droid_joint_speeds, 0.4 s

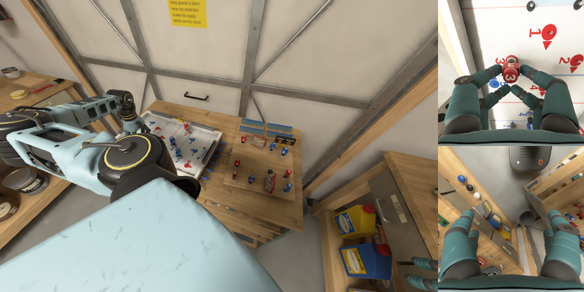R joints -18 134 35 127 -50 73 142, 357 -202 290, 0 0 -100, 0 100 0, 112, tips 19 -66 131, 19 66 131, -19 66 131, -19 -66 131. L joints 90 132 -108 87 -90 73 -16, 83 683 71, -3 0 -100, 87 49 -3, 24, tips 19 20 129, 19 -20 130, -19 -8 128, -19 7 127. Torso joints 766. Base. Head 53 50. Camera 97 63 602, 38 52 -77, 80 -60 0

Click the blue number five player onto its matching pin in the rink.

[0.00, -0.01, -0.01, 0.00, -0.01, 0.00, 0.00, 0.00, 0.000, 0.000, 0.000, 0.000, 0.000, 0.000, 0.000, 0.000, 0.000, 0.000, 0.000, 0.000, -0.09, 0.17, 0.38, 0.50, 0.01, 0.31, 0.34, 0.76, 0.000, -0.005, 0.000, 0.000, 0.000, 0.000, 0.000, -0.014, 0.003, 0.000, 0.014, 0.003, 0.001, 0.000, 0.000, 0.000, 0.00, 0.00]
